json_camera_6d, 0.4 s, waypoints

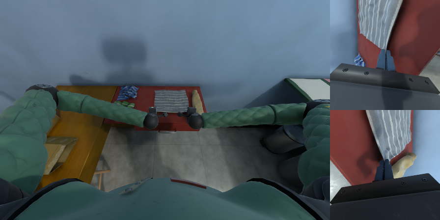R 174 15 813, 1 -23 97, 1 -97 -23, 2. L -79 13 816, 1 -24 97, -1 97 24, 2. Base. Head 0 52. Camera 1434, 0 -62 -79
{"right": {"position": [0.174, 0.015, 0.813], "rotation": [-1.000, -0.007, 0.009, 0.005, -0.972, -0.235], "gripper": 0.002}, "left": {"position": [-0.079, 0.013, 0.816], "rotation": [1.000, 0.011, -0.004, -0.010, 0.971, 0.241], "gripper": 0.002}, "base": [0.000, 0.000, 0.000], "head": [-0.001, 0.900]}

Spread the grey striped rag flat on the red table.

{"right": {"position": [0.175, 0.022, 0.810], "rotation": [-1.000, -0.008, 0.010, 0.005, -0.970, -0.242], "gripper": 0.000}, "left": {"position": [-0.079, 0.021, 0.813], "rotation": [1.000, 0.012, -0.001, -0.011, 0.969, 0.246], "gripper": 0.000}, "base": [0.000, 0.000, 0.000], "head": [0.001, 0.899]}
